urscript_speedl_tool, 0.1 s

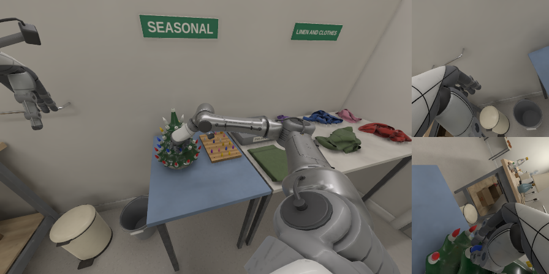R -128 426 543, -18 91 38, -89 2 -46, 6, tips 16 38 134, 26 61 136, 7 58 135, -11 44 66. L -406 143 322, 0 100 0, 61 0 -80, 104, tips 9 10 133, 25 -112 135, 6 -113 135, -11 -113 131. Base. Head -37 33. Camera 586, 0 55 84, 100 0 0

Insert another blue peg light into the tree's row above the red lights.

speedl(in_tool([-0.003, 0.002, 0.011, 0.00, 0.00, 0.00]), a=5) # right
rq_move(240) # right
set_thumb([0.000, -0.021, 0.000]) # right
set_index([0.000, 0.020, 0.000]) # right
set_middle([0.000, 0.000, 0.000]) # right
set_ring([0.001, 0.006, -0.010]) # right
speedl(in_tool([0.000, 0.000, 0.000, 0.00, 0.00, 0.00]), a=5) # left
rq_move(0) # left
set_thumb([0.000, 0.000, 0.000]) # left
set_index([0.000, 0.000, 0.000]) # left
set_middle([0.000, 0.000, 0.000]) # left
set_ring([0.000, 0.000, 0.000]) # left
set_base([0.000, 0.000, 0.00])
set_head([0.00, 0.00])
